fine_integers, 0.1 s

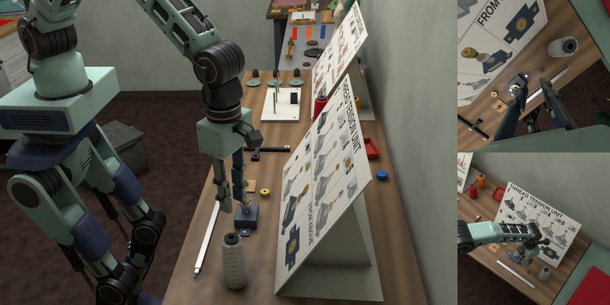R 532 -267 118, 0 0 -100, -41 -91 0, 33. Base. Camera 723 -957 654, -23 83 -52, 97 21 -8
53159,-26684,11774,30707,-6617,-31,3278,0,0,0

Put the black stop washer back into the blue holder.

52698,-29562,8725,30690,-6616,-10,3278,-8,0,0
